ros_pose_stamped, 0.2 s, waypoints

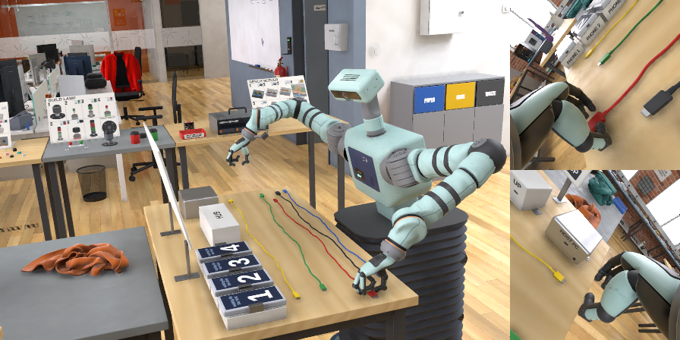R 501 -329 131, 0 0 -100, 100 0 0, 14, tips 14 21 90, 14 58 91, 5 37 63. L 391 542 1, 0 0 -100, -100 -1 0, 13, tips 15 -21 90, 15 -57 92, 5 -37 62. Base. Camera 978 1626 696, -26 -93 -28, -96 28 -5
right_pose: {position: {x: 0.5012, y: -0.3287, z: 0.1307}, orientation: {x: -0.708, y: -0.706, z: 0.002, w: 0.001}}
right_gripper: {position: 0.0140}
right_thumb: {thumb_x: 0.0140, thumb_y: 0.0208, thumb_z: 0.0902}
right_index: {index_x: 0.0143, index_y: 0.0580, index_z: 0.0912}
right_middle: {middle_x: 0.0053, middle_y: 0.0367, middle_z: 0.0627}
left_pose: {position: {x: 0.3910, y: 0.5418, z: 0.0012}, orientation: {x: -0.710, y: 0.704, z: 0.000, w: 0.002}}
left_gripper: {position: 0.0129}
left_thumb: {thumb_x: 0.0146, thumb_y: -0.0215, thumb_z: 0.0900}
left_index: {index_x: 0.0145, index_y: -0.0573, index_z: 0.0915}
left_middle: {middle_x: 0.0051, middle_y: -0.0366, middle_z: 0.0624}
base: {forward: 0.0000, left: 0.0000, turn_left: 0.000}

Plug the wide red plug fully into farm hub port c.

right_pose: {position: {x: 0.5011, y: -0.3288, z: 0.1307}, orientation: {x: -0.708, y: -0.706, z: 0.001, w: 0.001}}
right_gripper: {position: 0.0137}
right_thumb: {thumb_x: 0.0139, thumb_y: 0.0202, thumb_z: 0.0901}
right_index: {index_x: 0.0143, index_y: 0.0584, index_z: 0.0911}
right_middle: {middle_x: 0.0053, middle_y: 0.0367, middle_z: 0.0626}
left_pose: {position: {x: 0.3913, y: 0.5419, z: -0.0038}, orientation: {x: -0.707, y: 0.707, z: 0.000, w: -0.001}}
left_gripper: {position: 0.0133}
left_thumb: {thumb_x: 0.0147, thumb_y: -0.0207, thumb_z: 0.0901}
left_index: {index_x: 0.0144, index_y: -0.0577, index_z: 0.0917}
left_middle: {middle_x: 0.0051, middle_y: -0.0366, middle_z: 0.0627}
base: {forward: 0.0008, left: -0.0001, turn_left: 0.001}
